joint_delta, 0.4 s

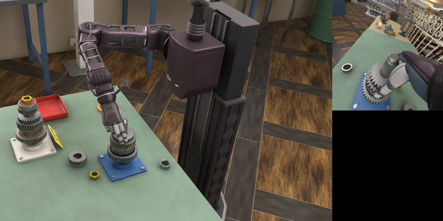R joints 94 23 -100 107 102 -38 14, 392 119 155, -31 16 -94, 34 94 4, 81, tips 12 -11 103, 20 89 104, 5 90 105, -8 34 55, -18 32 50. Torso joints 588. Base. Camera 846 1045 992, -46 -68 -58, -86 50 10

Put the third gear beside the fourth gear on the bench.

R494501496501491505502497t500509501i500495501m500494500r500500499l500500500 B500500500
